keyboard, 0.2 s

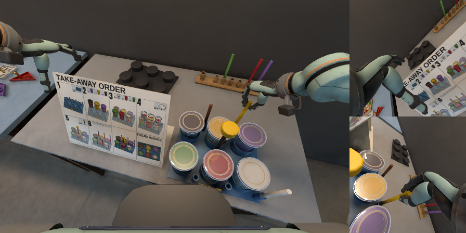R 238 362 288, -1 100 0, -50 0 87, 7, tips 12 27 104, 20 46 105, 5 48 105. L -294 258 308, 0 100 0, -24 0 -97, 81, tips 13 24 95, 18 -102 96, 3 -103 97. Base. Head 0 52. Camera 583, 0 83 56, 100 0 0

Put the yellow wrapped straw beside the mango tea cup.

R> f2 w1 x2
